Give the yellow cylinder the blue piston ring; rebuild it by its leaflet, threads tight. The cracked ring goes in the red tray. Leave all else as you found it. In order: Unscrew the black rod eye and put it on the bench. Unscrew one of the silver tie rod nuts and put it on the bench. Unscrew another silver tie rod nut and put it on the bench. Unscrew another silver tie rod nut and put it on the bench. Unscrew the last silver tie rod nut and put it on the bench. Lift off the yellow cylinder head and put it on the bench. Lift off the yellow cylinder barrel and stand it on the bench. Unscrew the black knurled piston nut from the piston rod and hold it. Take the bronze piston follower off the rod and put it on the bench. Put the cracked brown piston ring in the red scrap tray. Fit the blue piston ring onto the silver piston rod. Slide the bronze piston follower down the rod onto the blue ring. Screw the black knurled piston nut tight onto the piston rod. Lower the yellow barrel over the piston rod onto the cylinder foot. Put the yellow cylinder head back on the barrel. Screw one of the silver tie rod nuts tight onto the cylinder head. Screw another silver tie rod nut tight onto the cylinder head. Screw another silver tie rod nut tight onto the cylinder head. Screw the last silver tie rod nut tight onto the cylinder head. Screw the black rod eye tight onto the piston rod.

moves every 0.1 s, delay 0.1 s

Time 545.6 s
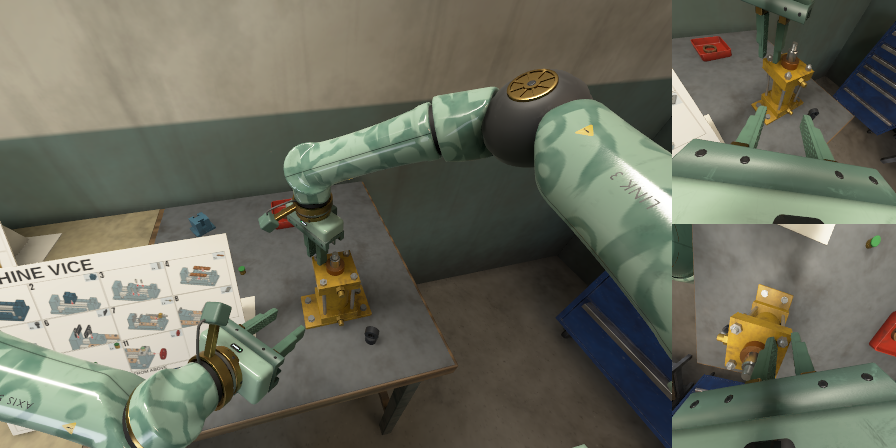C544 R491616344500600500431500573021e550530317 L480614306548549573584500445048e390554272 E487544

R501500500500495500500
R501500500500475500500
R500500499500454500500
R500500499500446500500
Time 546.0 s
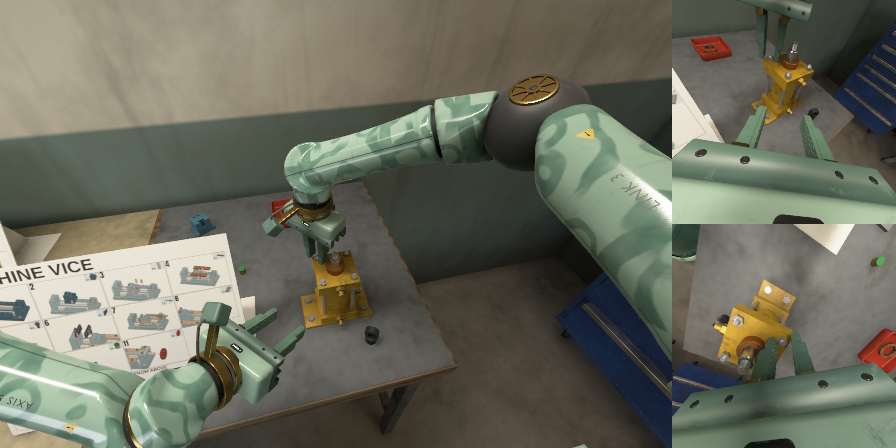C544 R491616344500600500410500543021e552533318 L480614306548549573584500445048e390554272 E487544

R501500499500443500500
R501501499499444500500
R501501499499444500500
R500500499500443500500e503510500
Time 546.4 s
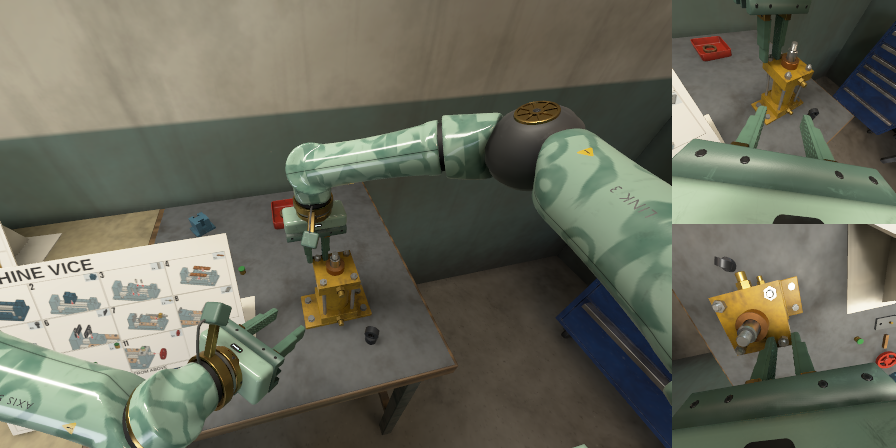C544 R492616344500600499405500468021e554538318 L480614306548549573584500445048e390554272 E487544

R500499500500444500500
R500500499500444500500
R500500499500445500500
R501500500500444500500
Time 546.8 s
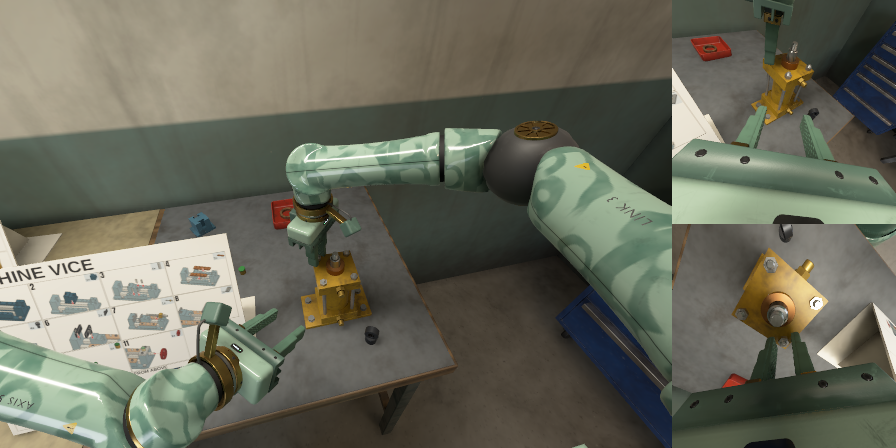C544 R492616344500600500464500407021e556544318 L480614306548549573584500445048e390554272 E487544

R501500500500444500500
R500500499499443500500
R500500499500444500500
R500500499500445500500
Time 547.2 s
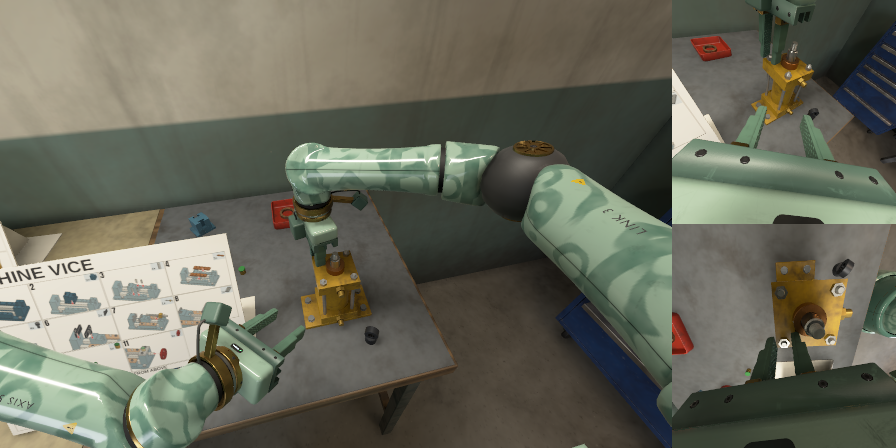C544 R492616344501600499548499412021e557549318 L480614306548549573584500445048e390554272 E487544

R500500499500444500500
R500500500500443501500e501507499
R500500500499444501500
R500499499500444500500
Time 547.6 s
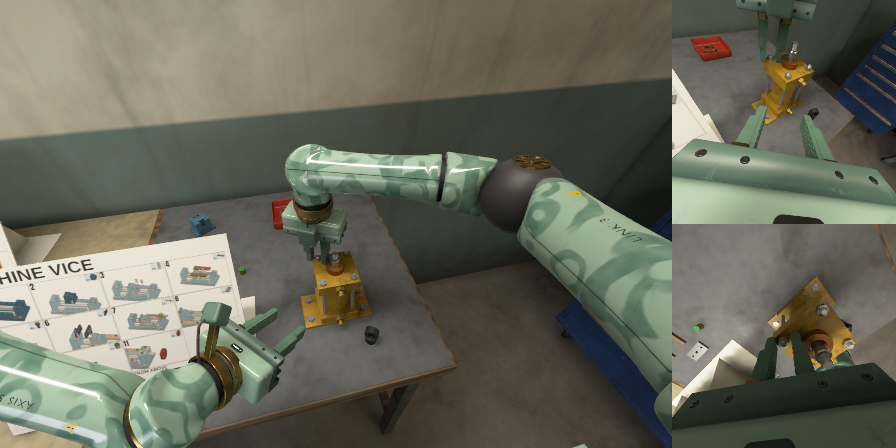C544 R492616344501600500600499491021e557555317 L480614306548549573584500445048e390554272 E487544

R500500499500443500500
R500500500500444501500
R500500499500445501500
R500500499500444500500
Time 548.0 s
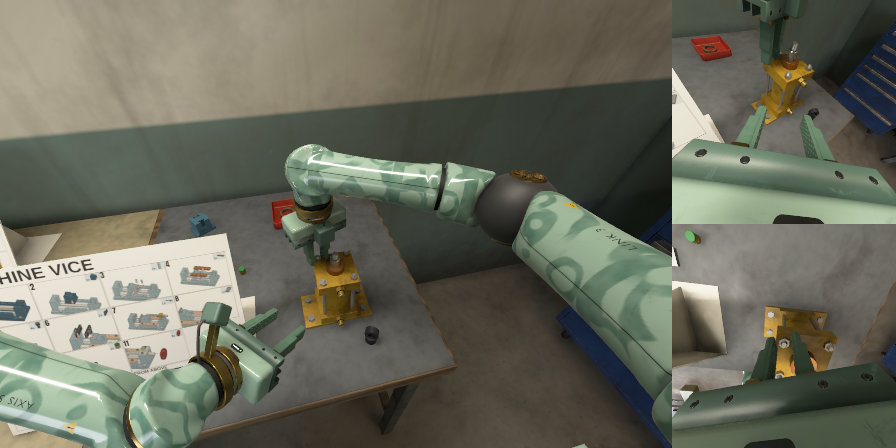C544 R492616344500600501578499563021e557558316 L480614306548549573584500445048e390554272 E487544

R500500499499448500486
R500500499500467500500
hold
R500500499500499500500
